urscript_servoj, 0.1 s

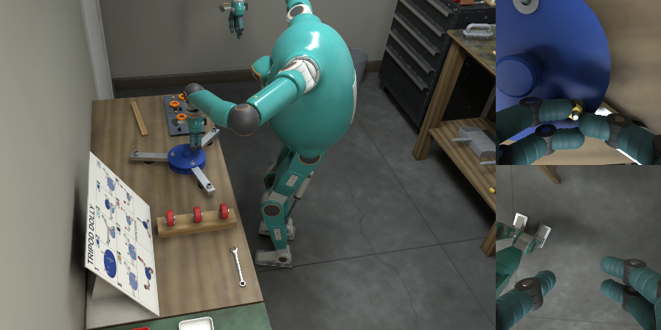R joints 70 97 -41 131 -69 96 -62, 307 -310 210, 0 0 -100, 47 -88 0, 40, tips 0 -29 145, 12 28 146, -12 28 146. L joints 64 85 -65 122 -93 77 -25, 363 316 40, -1 -1 -100, 22 -98 1, 0, tips 0 9 130, 12 -13 131, -12 -2 128. Torso joints 482. Base. Camera 46 1694 1187, 6 -75 -66, -99 -13 5
servoj([1.2303, 1.6884, -0.7143, 2.2856, -1.1980, 1.6688, -1.0836]) # right
rq_move(175) # right
set_thumb([0.000, -0.029, 0.145]) # right
set_index([0.012, 0.028, 0.146]) # right
set_middle([-0.012, 0.028, 0.146]) # right
servoj([1.1227, 1.4878, -1.1369, 2.1307, -1.6152, 1.3443, -0.4375]) # left
rq_move(255) # left
set_thumb([0.000, 0.009, 0.130]) # left
set_index([0.012, -0.013, 0.131]) # left
set_middle([-0.012, -0.002, 0.128]) # left
set_torso([0.482])
set_base([0.000, 0.000, 0.0000])

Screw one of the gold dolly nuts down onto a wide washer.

servoj([1.2323, 1.6850, -0.7147, 2.2854, -1.1987, 1.6712, -1.0804]) # right
set_index([0.012, 0.027, 0.146]) # right
servoj([1.1165, 1.4969, -1.1345, 2.1299, -1.6218, 1.3387, -0.3933]) # left
set_thumb([0.000, 0.007, 0.129]) # left
set_index([0.012, -0.010, 0.130]) # left
set_middle([-0.012, -0.002, 0.127]) # left
